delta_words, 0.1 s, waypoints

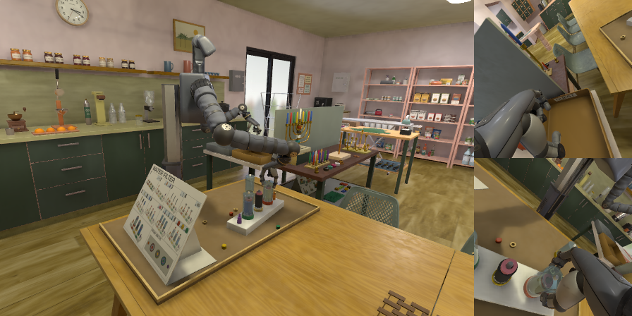R 171 450 1164, 0 100 0, -69 0 72, 49, tips 16 14 125, 24 78 126, 7 77 126, -10 40 66, -21 39 60. L 137 343 1908, 0 100 0, -92 0 38, 28, tips 16 -17 107, 16 -77 108, 6 -44 74, -10 -40 66, -21 -39 59. Base. Camera 1361, 1 27 96, 100 -3 0

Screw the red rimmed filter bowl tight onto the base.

R down 1 near 1 cw 19 close 16t500507499i500496500m500495498r500500499l499500500 L right 0 tipaway 0 close 1t500499500i500501500m500500500r500500499l499500500 B500500500
